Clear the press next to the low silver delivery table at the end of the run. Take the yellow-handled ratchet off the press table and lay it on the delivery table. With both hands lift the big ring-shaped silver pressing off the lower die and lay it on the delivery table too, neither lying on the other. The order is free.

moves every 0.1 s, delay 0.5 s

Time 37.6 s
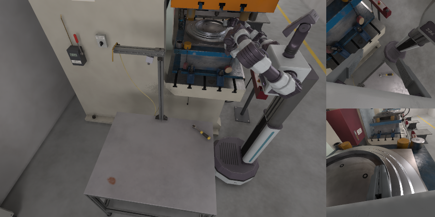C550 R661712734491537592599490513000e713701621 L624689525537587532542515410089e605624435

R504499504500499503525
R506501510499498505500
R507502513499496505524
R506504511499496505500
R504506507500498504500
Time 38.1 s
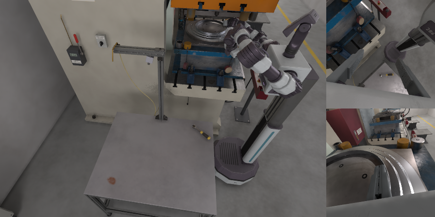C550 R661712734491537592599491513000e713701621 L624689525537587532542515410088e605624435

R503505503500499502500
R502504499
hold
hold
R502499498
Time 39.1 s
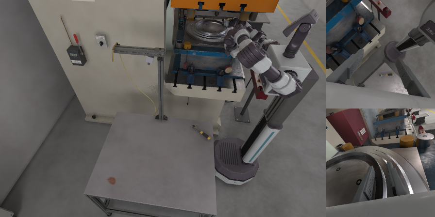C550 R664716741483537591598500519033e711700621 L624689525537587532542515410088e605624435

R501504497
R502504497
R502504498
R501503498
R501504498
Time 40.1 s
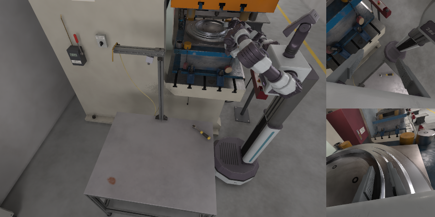C550 R664720741483537591598500519033e711701621 L624689525537587532542515410088e605624435

hold
R502500498500500500467
hold
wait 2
R501499498
R502499498501500500500
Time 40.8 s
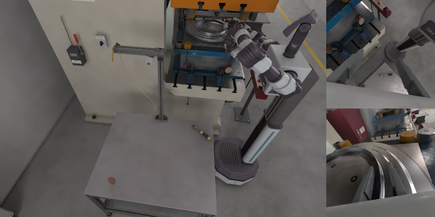C550 R664721741483538591598500519033e711702621 L624689525537587532542515410088e605624435

hold
hold
hold
hold
hold
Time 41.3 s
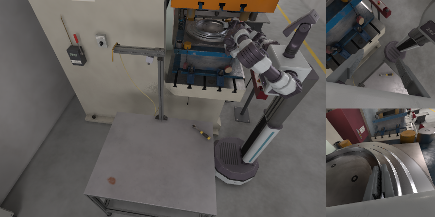C550 R663721741483538591598500519007e711702621 L624689525537587532542515410088e605624435

hold
R501498498
R501496498501499500500
R500493498501499499500
R499489497501499498500
R499485497502499498500
R499485496502499498500
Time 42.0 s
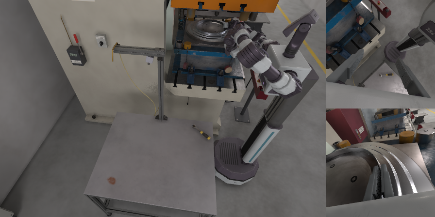C550 R664721741484538591598499518006e711701621 L624689525537587532542515410088e605624435

R499485495501499498500
R499485495501499498500
R499486497501499499500
R499488497501499499500
R500490497500499499500
R500493497
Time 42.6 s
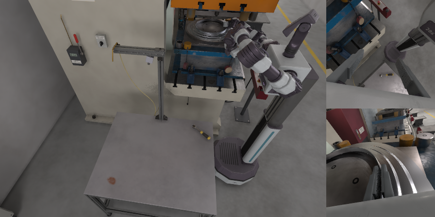C550 R663717741485538592598495518006e711699622 L624689525537587532542515410088e605624435

R501495497
hold
hold
hold
hold
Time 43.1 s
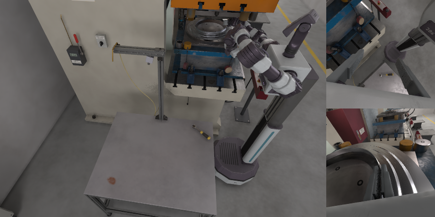C550 R662713741486537592598491519006e710697622 L624689525537587532542515410088e605624435

hold
R502496495
hold
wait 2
R501497495 L502500499500499499500
R500497492500500501500 L503502501501497497500
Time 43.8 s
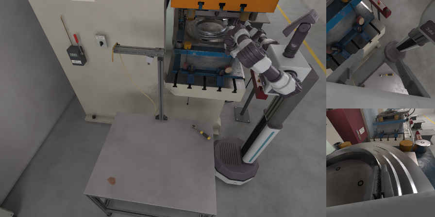C550 R662712741486537592598491519006e711697622 L624689525537587532542515410088e605624435

R499497488500501501500 L503504504502495495500
R498496485500502501500 L503506505502493493497
R497496481501503500500 L503508508502491490500
R497497478501504501500 L504510511502489487496
R497497476500504501500 L504510513503488486500
R497497476500504501500 L504510513503487486500
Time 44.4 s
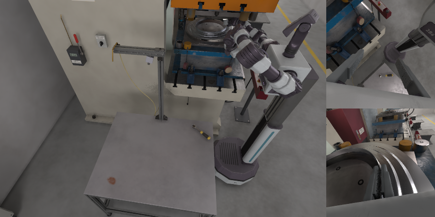C550 R662712739487537592598491517006e712699622 L625690526539586534545515412088e603627435

R499497476501505500500 L505509513502487486500
R501497476501505500500 L505508513502488485496
R502497475501505501500 L505507513501488485500
R503498476501505501500 L505506513501488485500
R503497476501505501500 L504505512501489485500
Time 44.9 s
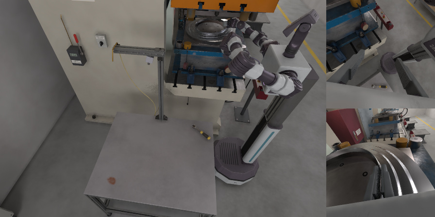C550 R661712729495537593599491509006e715703620 L626695533549575545563506422083e595642434

R504497476501505501500 L503505511501489484497
R503497475502504500500 L503505511500489484500
R503497475502504500500 L503504510500489484500
R503497475501504500500 L503504509500489484500
R504498475501504501500 L502503509500490484496
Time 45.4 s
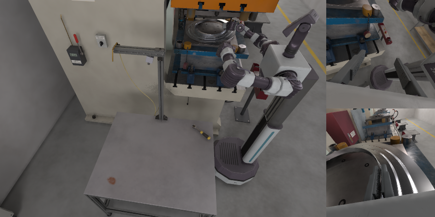C550 R661712716507535593599490496006e717707618 L628700541556558559578485440079e590659433

R505498476502503501500 L502503508500490484500
R507498477502502501500 L501502508500490483500
R510499478502500501500 L501502507499491483500
R513499478502499501500 L500502507499491483497
R516500478502498501500 L500502506499491483500
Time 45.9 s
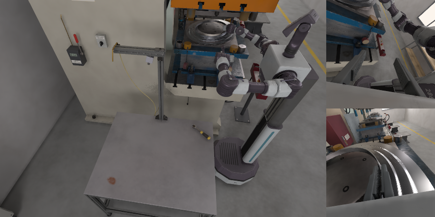C550 R662711705516533593599490486006e719707617 L629702547559543569581462454075e589676432

R516502478502497502500 L500502505500492483500
R515504478502496502500e526489492 L499503505499492483500
R514505480501496503500e523488493 L498503505499492483497
R511507482500496504500e518500490 L497502504499492483500
R509509483499496505500e514508490 L496502504499492483500
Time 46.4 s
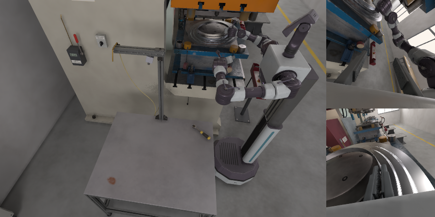C550 R667712694519530594598492483006e727707613 L628704552557526578572437469069e590692431

R506510486498497505500e510513489 L496503503499492482500
R505510490497497505500e507516490 L496504503499493482500
R503506493498497504500e505511493 L495503502499493483500
R502503495e505499498 L495504502499493483497
R502499497501498501500 L497503501500494485500
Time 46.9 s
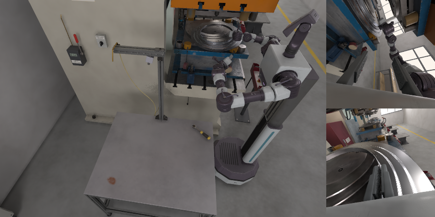C550 R674716684512528595599497488006e740703608 L626706556550510586549415481066e594706430

L497502501500496489500
L498501501500497493500
L499500500500498495500
L501500499
R502498499
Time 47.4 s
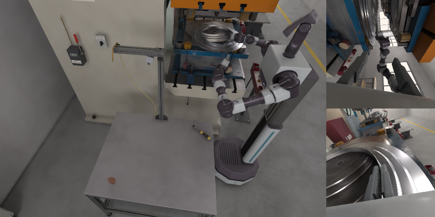C550 R674720681507533594600502491006e741713603 L624708558541498591524404487063e600719429

hold
hold
hold
hold
L502498498
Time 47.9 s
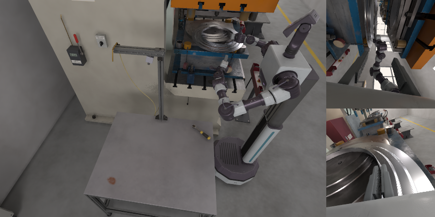C550 R674720680507533594600502491006e741713602 L622709559537494593515402488063e601722429

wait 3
R501498499500499501500
hold
hold
L502499497
hold
